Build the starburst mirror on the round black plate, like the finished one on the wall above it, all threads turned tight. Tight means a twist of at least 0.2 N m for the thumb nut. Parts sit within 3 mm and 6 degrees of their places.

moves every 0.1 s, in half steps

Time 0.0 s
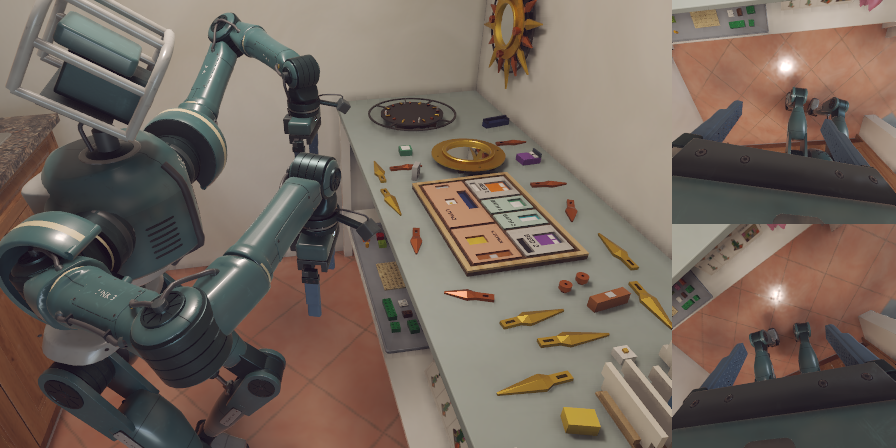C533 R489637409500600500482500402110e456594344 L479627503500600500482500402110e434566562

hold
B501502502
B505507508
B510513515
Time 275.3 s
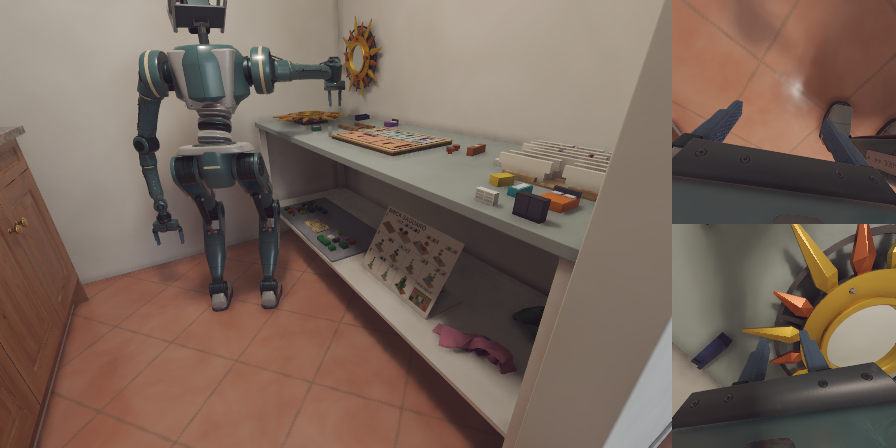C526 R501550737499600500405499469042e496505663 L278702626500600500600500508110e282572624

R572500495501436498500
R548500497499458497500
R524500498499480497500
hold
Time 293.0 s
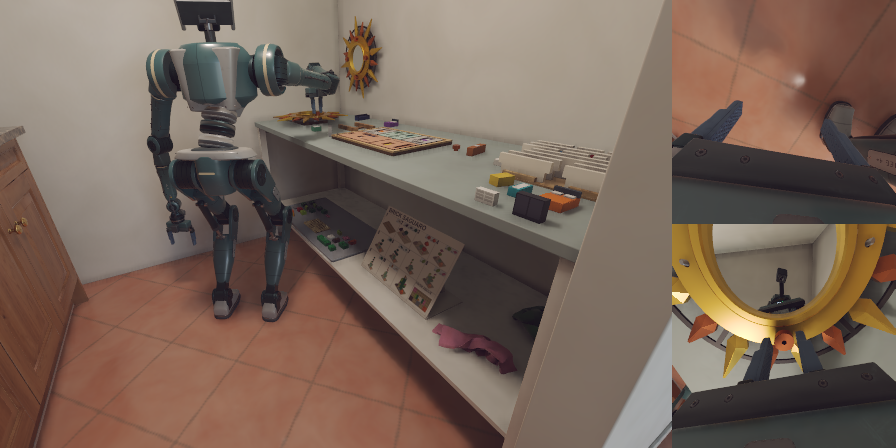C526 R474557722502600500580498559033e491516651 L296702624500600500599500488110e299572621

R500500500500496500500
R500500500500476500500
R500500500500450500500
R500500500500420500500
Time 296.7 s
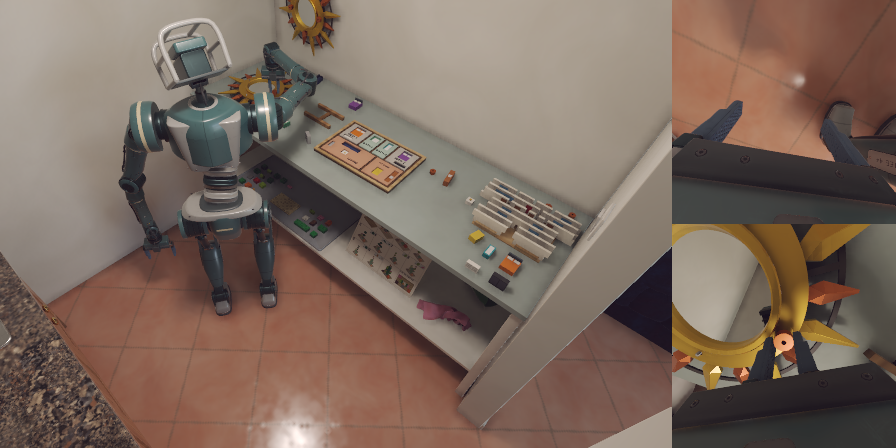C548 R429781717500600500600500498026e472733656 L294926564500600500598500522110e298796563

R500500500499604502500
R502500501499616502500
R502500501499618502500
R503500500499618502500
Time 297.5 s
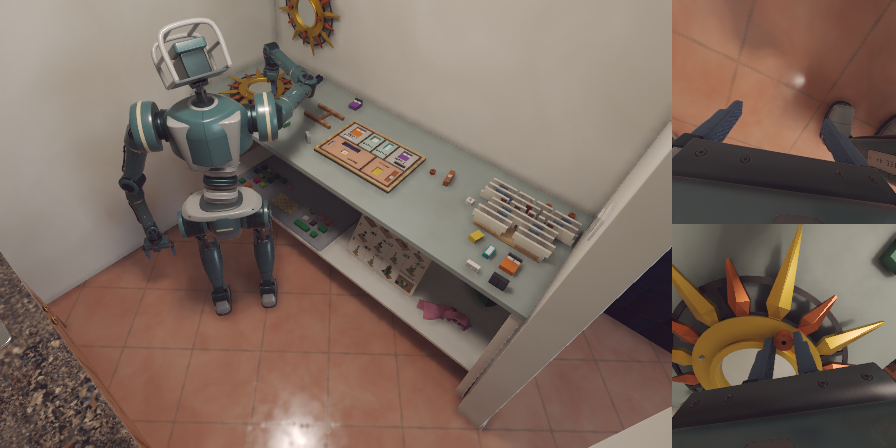C548 R429782717500600500488500401026e472734656 L294926564500600500598500521110e298796563

R503500500500618500500
R503500500499618502500
R503500500499620502500
R503500500497620500500
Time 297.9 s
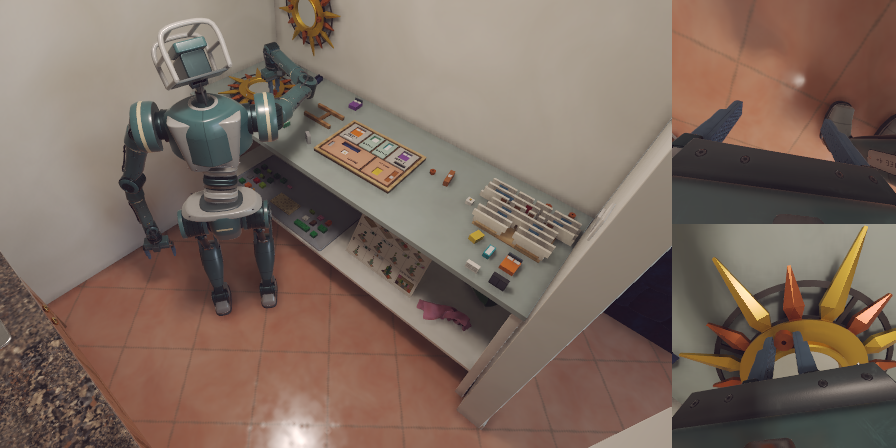C548 R429782717500600501418500443026e472736655 L294926564500600500598500521110e298796563

R503500500497618500500
R503500500499618502500
R501500498499618502500
R501500498499618502500
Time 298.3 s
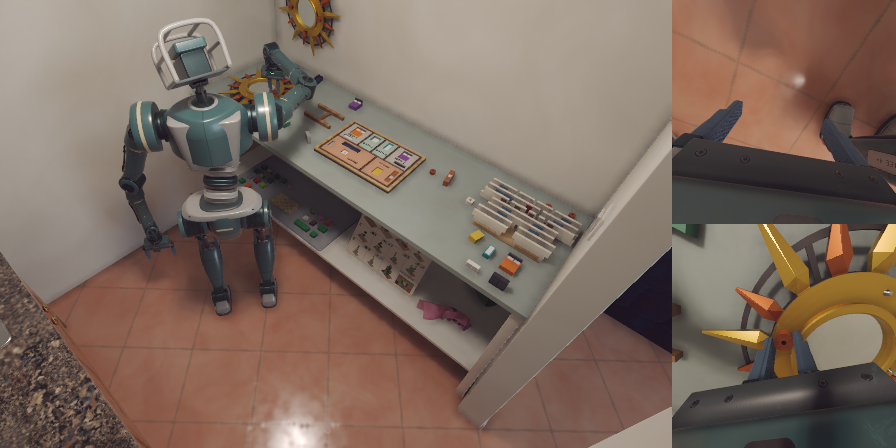C548 R429782717500600501403500524026e471737656 L294926564500600500598500521110e298796563

R501500498499618502500
R501500498499618502500e496516499
R501500498499618502500
R501500498499618502500
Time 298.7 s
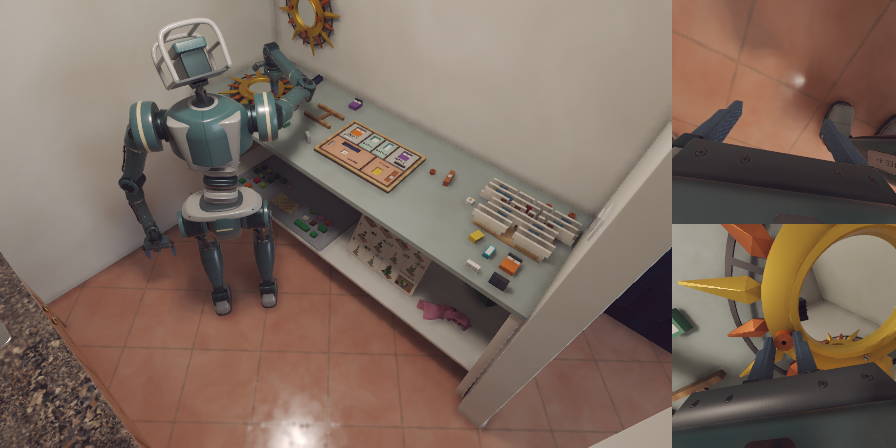C548 R429782717500600500454500589026e470739655 L294926564500600500598500521110e298796563

R501500498499618502500
R501500498499618502500
R501500498500614500500
R501500498500594500500
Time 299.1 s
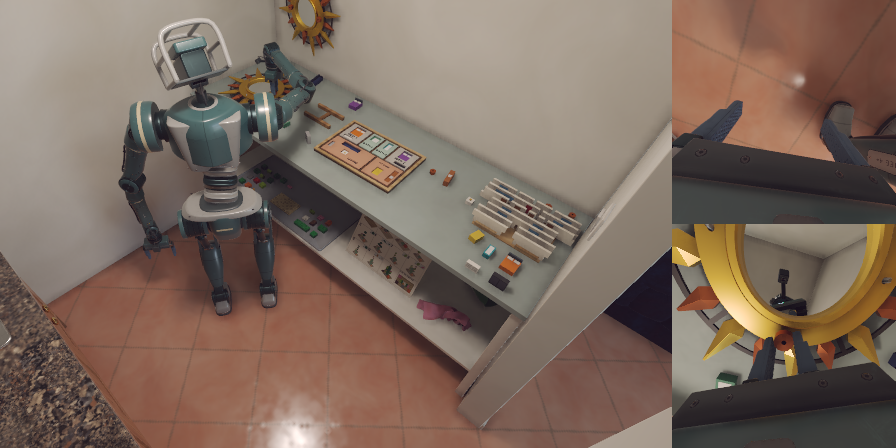C548 R429782717500600500534500594026e470741655 L294926564500600500598500521110e298796563

R500500500499570502510
R500500500500538500508
hold
hold
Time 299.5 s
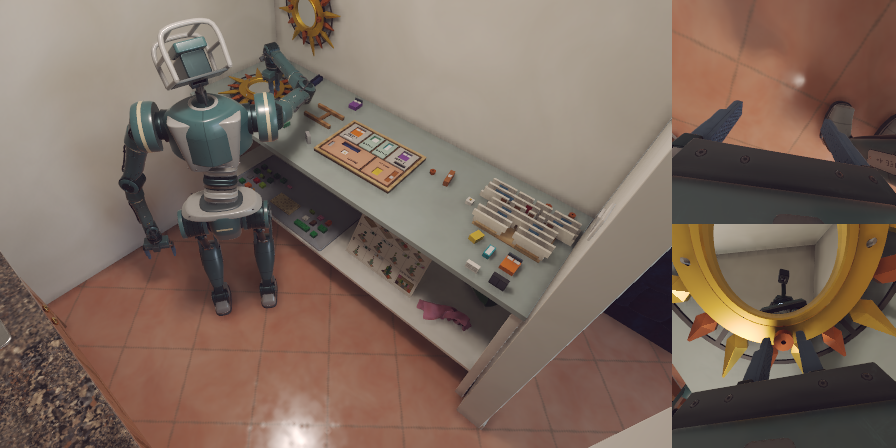C548 R429782717500600500555500584034e469742655 L294926564500600500598500521110e298796563

R500500500500496500500
R500500500500476500500
R500500500500452500500
R500500500500420500500
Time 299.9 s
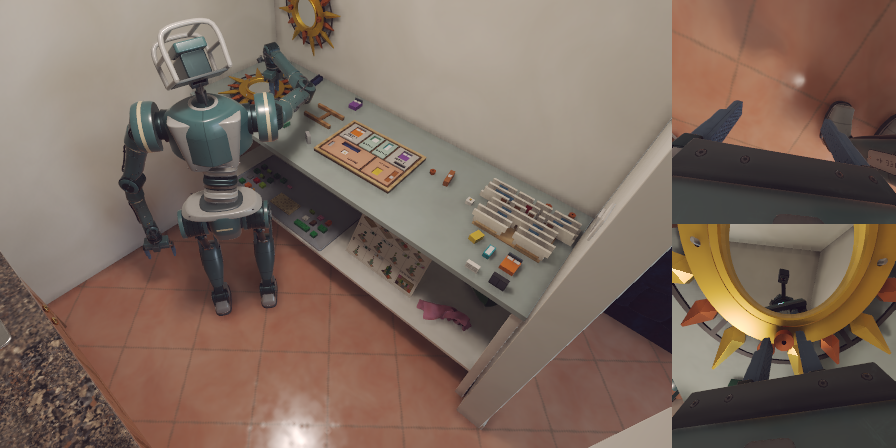C548 R429782717500600500534500594034e469741655 L294926564500600500598500521110e298796563

R500500500500396500500
R500498500500384500500
R500498500501382498500
R500500500501382498500
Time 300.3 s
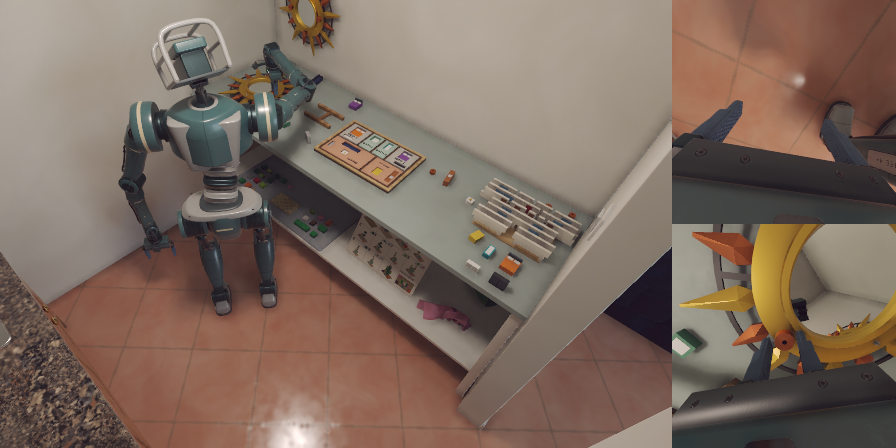C548 R429782717500600500453500589034e470739655 L294926564500600500598500521110e298796563

R500500500500384500500
R500500500500384500500
R500500500502382501500
R500500500503382500500
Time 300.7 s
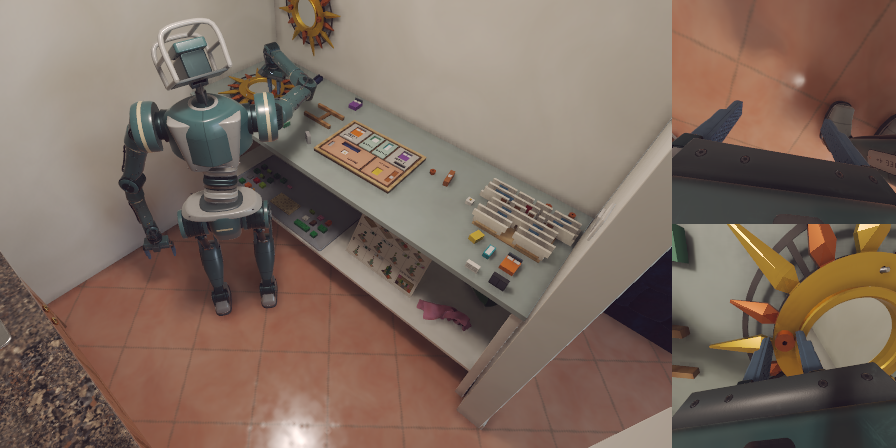C548 R429782717500600500403500524034e471738655 L294926564500600500598500521110e298796563

R500500500501382498500
R500500500501382498500
R499500502500382500500
R500500500500382500500
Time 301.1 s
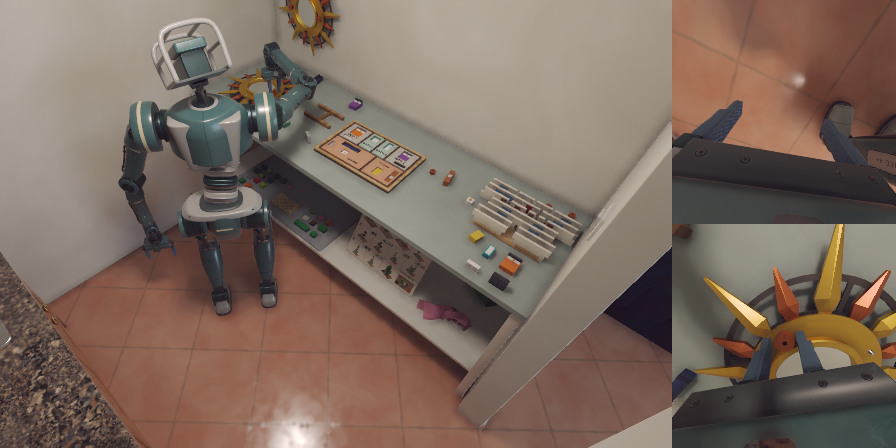C548 R429782717500600500418500443034e471736655 L294926564500600500598500521110e298796563

R500500500500382500500
R500500500501384498500
R500500500501384498500
R500500500501382498500
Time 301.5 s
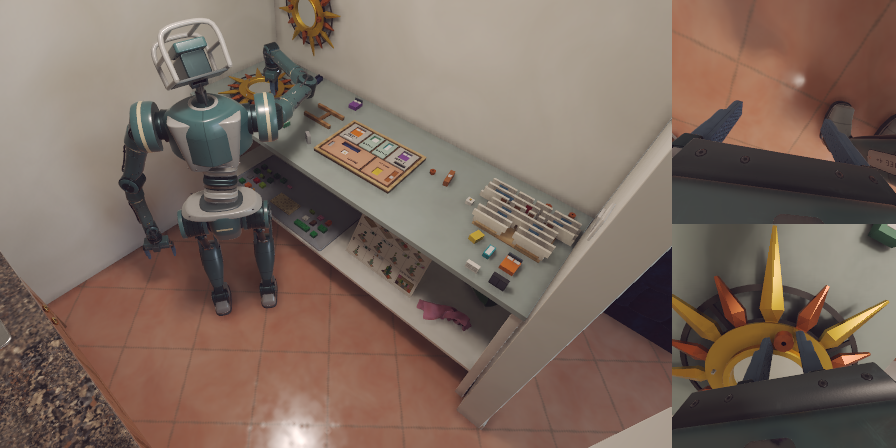C548 R429782717500600500488500401034e471735656 L294926564500600500598500521110e298796563

R500500500500382500500
R500500500500382500500
R500500500500382500500
R500500500501382498500
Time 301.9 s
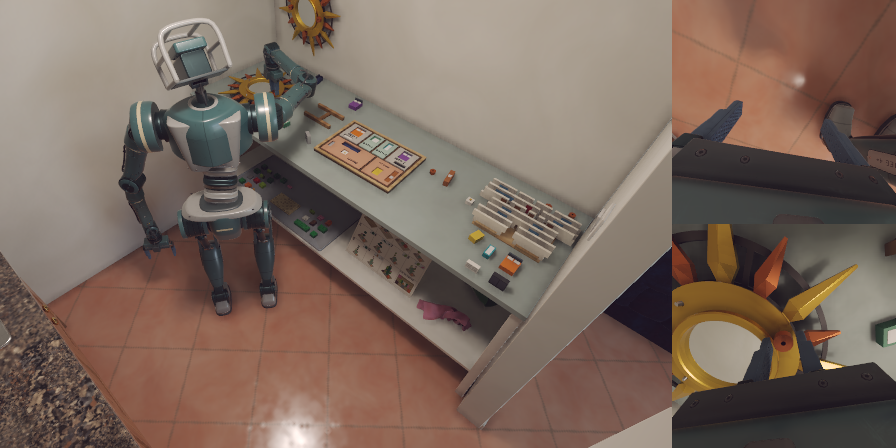C548 R429782717500600500567500425034e472734656 L294926564500600500598500521110e298796563

R500500500501382498500
R500500500500382500500
R500500500500386500500
R500500500500406500500
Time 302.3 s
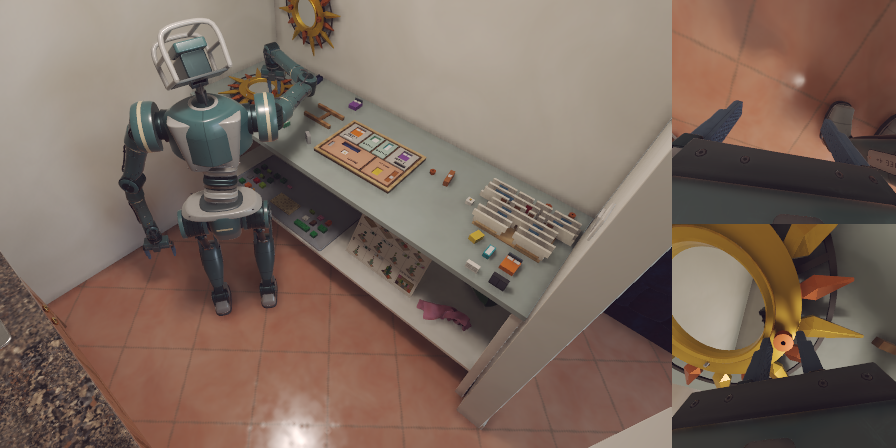C548 R429782717500600500600500498034e472733656 L294926564500600500598500521110e298796563

R500500500500432500481
R500500500500464500500
R500500500501486498500
hold
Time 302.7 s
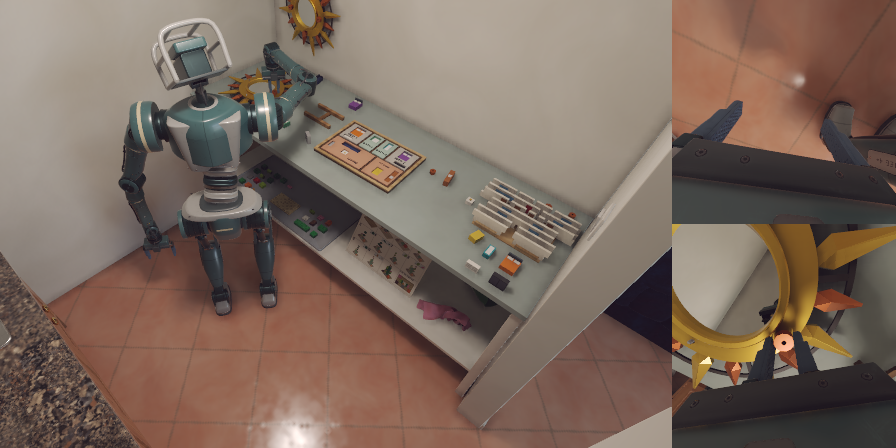C548 R429782717500600500598500522026e472733656 L294926564500600500598500521110e298796563

hold
hold
R503500500500524500500
R503500500500552500500
R502500501498582499500
